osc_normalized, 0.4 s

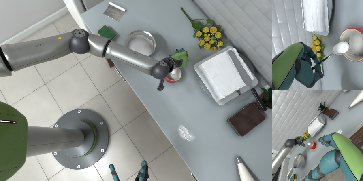R 502 -122 281, 0 99 -15, 97 -3 -23, 96, tips 15 -12 123, 21 106 124, 4 106 125, -13 107 122, -28 104 102. L 768 342 128, 5 73 -68, -99 13 6, 0, tips 18 -38 106, 19 -55 107, 7 -44 67, -11 -41 106, -21 -41 54. Camera 549 -17 969, 1 23 -97, 100 -9 -2

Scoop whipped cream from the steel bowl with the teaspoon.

[0.000, 0.000, 0.000, 0.000, 0.000, 0.000, -1.00, 0.000, 0.000, 0.000, 0.000, 0.000, 0.000, 0.000, 0.000, 0.000, 0.000, 0.000, 0.000, 0.000, 0.000, 0.000, -0.008, -0.104, 0.025, 0.422, -0.037, -0.003, 1.00, 0.000, 0.000, 0.000, 0.000, 0.000, 0.000, 0.000, 0.000, 0.000, 0.000, 0.000, 0.000, 0.000, 0.000, 0.000]
